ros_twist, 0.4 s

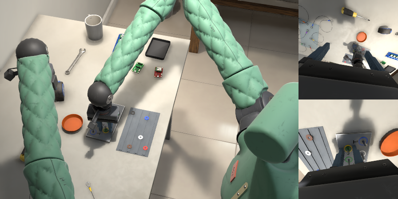R 627 -234 26, 0 0 -100, 100 0 0, 27. L 773 -138 293, 0 0 -100, 0 -100 0, 110. Camera 367 578 1254, 7 -62 -78, -99 -12 1

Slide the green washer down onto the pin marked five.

right_twist: {linear: {x: -0.001, y: 0.000, z: 0.123}, angular: {x: 0.01, y: 0.00, z: 0.00}}
right_gripper: {position: 0.067}
left_twist: {linear: {x: 0.000, y: 0.000, z: 0.000}, angular: {x: 0.00, y: 0.00, z: 0.00}}
left_gripper: {position: 0.110}
